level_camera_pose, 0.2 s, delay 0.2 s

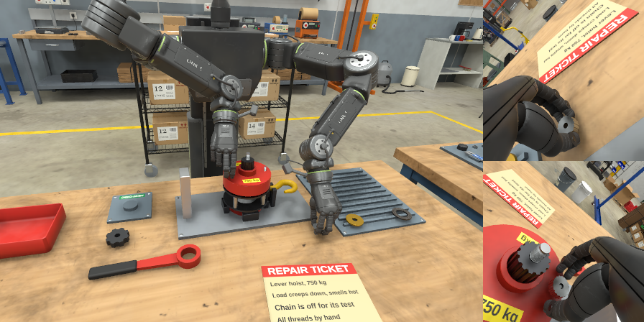R -16 371 621, 0 100 0, 5 0 -100, 36, tips 13 15 104, 20 64 106, 5 64 105, -8 34 55, -18 33 48. L 218 493 552, 0 100 0, -24 0 97, 17, tips 12 -23 104, 21 -52 106, 5 -54 105, -8 -34 52, -17 -33 47. Base. Camera 508, 2 49 87, 100 -4 0
R496593405500600500505500400036t500500500i500500500m500500500r500500500l500500500 L554623388500600500476500597017t500500500i500500500m500500500r500500500l500500500 B500500500

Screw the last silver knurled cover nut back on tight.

R491585400499600500510500401036i500499499r500500501l501500501 L551608390500600500470500595002t502479492i498512496m500509496r500500497l500500497
